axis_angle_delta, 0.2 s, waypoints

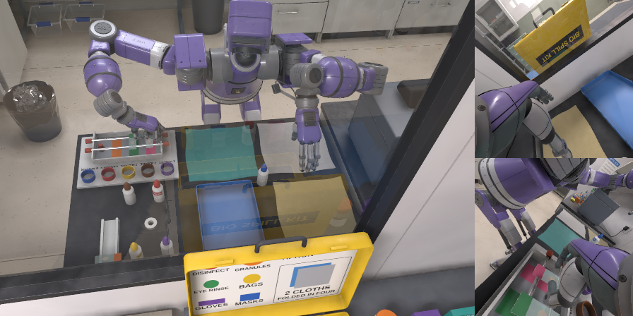R 252 -354 57, 1 1 -100, -1 100 1, 17, tips 18 25 106, 17 69 107, 7 43 73, -10 40 65. L 546 88 262, 0 0 -100, -100 0 0, 96, tips 15 12 123, 21 -106 124, 4 -106 125, -13 -107 122. Base. Camera 1295 -255 1169, -63 14 -76, 16 99 5

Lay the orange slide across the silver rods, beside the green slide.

right position: 0.0 0.0 0.0; gripper: 1.8; thumb: -0.1 -0.1 0.0; index: 0.0 0.1 0.0; middle: 0.0 0.0 0.1; ring: 0.0 0.0 0.1
